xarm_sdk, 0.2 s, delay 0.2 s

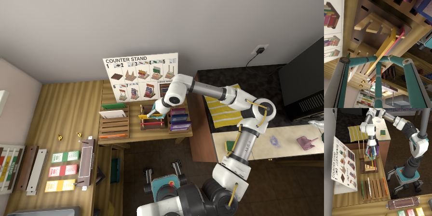R 548 -10 134, 6 44 -90, -98 18 2, 0, tips 0 -9 198, 5 4 198, -3 4 199. Camera 288 -20 890, 36 -8 -93, -23 -97 0
arm.set_servo_cartesian([548.0, -10.1, 134.4, 178.6, 26.2, -100.9])
arm.set_gripper_position(2)
arm.move_thumb(0.0, -9.3, 198.3)
arm.move_index(4.5, 3.6, 197.8)
arm.move_middle(-3.1, 3.6, 198.6)

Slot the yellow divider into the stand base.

arm.set_servo_cartesian([547.3, -9.8, 122.1, 178.6, 26.2, -100.8])
arm.set_gripper_position(156)
arm.move_thumb(0.0, 13.8, 188.5)
arm.move_index(-22.3, -13.2, 182.9)
arm.move_middle(24.0, -15.2, 182.6)
